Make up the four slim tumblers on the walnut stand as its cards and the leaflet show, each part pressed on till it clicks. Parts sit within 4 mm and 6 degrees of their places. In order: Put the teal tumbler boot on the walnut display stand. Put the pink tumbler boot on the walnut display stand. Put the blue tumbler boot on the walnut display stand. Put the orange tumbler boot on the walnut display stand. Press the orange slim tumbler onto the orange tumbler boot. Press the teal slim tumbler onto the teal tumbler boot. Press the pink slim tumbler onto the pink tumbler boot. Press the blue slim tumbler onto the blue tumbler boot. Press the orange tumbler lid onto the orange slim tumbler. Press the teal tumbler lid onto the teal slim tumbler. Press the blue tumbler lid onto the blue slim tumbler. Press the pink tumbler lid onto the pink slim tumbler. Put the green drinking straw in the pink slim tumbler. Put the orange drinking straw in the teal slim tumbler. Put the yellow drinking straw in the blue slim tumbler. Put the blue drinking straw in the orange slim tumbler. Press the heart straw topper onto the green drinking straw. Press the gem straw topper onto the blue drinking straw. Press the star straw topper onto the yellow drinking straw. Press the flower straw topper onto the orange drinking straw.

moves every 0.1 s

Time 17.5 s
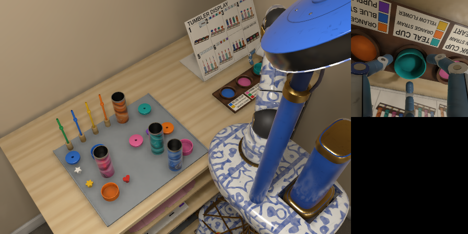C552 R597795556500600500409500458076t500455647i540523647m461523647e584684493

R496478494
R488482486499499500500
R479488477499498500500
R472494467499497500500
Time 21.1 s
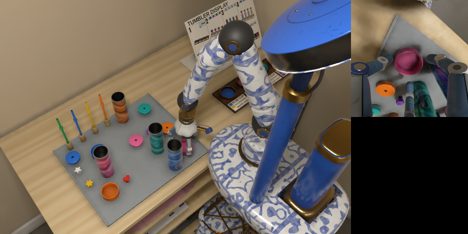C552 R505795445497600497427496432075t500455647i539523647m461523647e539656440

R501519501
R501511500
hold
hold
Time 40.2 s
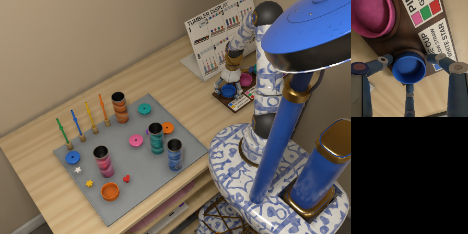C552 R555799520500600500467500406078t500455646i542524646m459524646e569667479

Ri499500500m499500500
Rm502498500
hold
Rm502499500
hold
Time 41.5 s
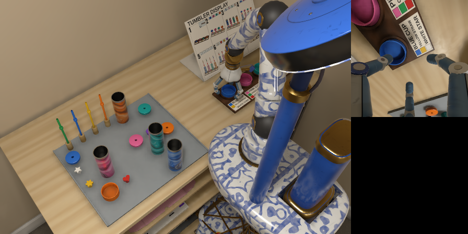C552 R552785507500600500466500406076t500455646i540523646m460523646e569656462

R469485455
R463485458
R458484463
R454483469499500501500
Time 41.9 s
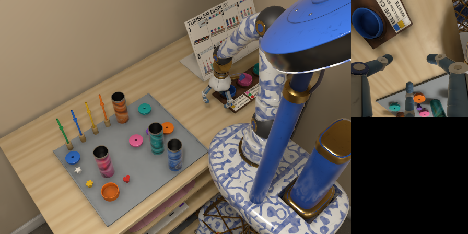C552 R538779489501600501466501406076t500455646i540523646m460523646e565651448

R451482473
R450482476
R449483478
R447482479
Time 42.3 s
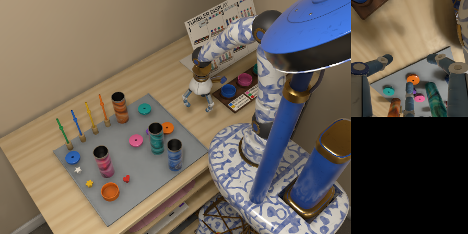C552 R517771479501600501466501406076t500455646i540523646m460523646e561650442

R447483479
R448484479
R448484479
R448485479
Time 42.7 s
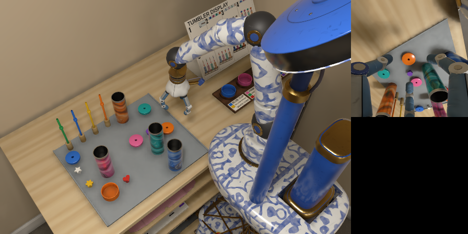C552 R495764470501600501466501406076t500455646i540523646m460523646e554652444

R449487477
R449488475
R450491471
R454495467
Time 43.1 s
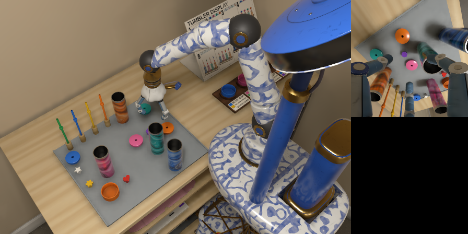C552 R474759459501600500466501406076t500455646i540523646m460523646e543656446

R460500462
R467507456
R475514451499500501500
R484519449
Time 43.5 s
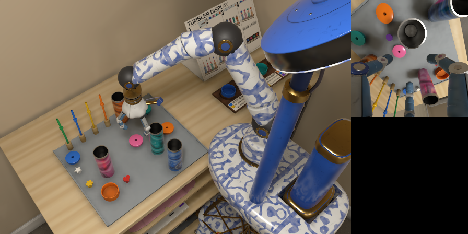C552 R459762441501600500466501406076t500455646i540523646m460523646e531661444

R490523449
R494526450
R494528450
R491528451
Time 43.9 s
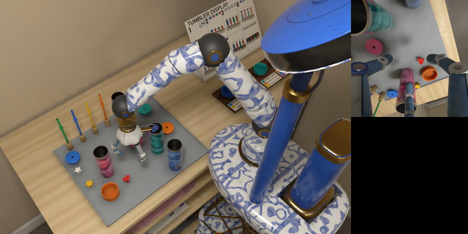C552 R456773420501600500466500406076t500455646i540523646m460523646e522666438

R483526454
R473523458
R464519465
R459517473
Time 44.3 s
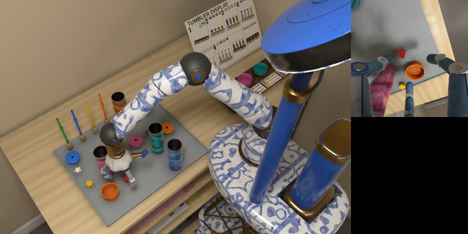C552 R445783402501600500466501406076t500455646i540523646m460523646e509677429

R462516481
R472516489
R483512495
hold
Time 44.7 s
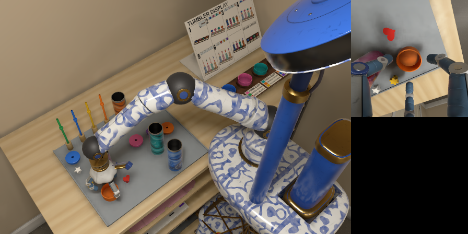C552 R433790396501600500467500406076t500455646i540523646m460523646e500690424

R498500501
hold
R500500501
R501505501
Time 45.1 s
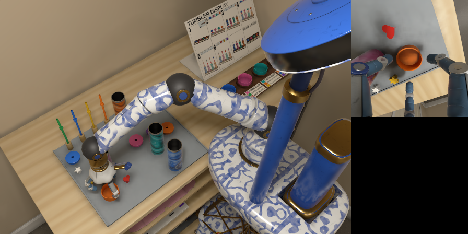C552 R433790396500600500467500406076t500455646i540523646m460523646e500690424

R502515502
R501522502
R500522501
R501516500
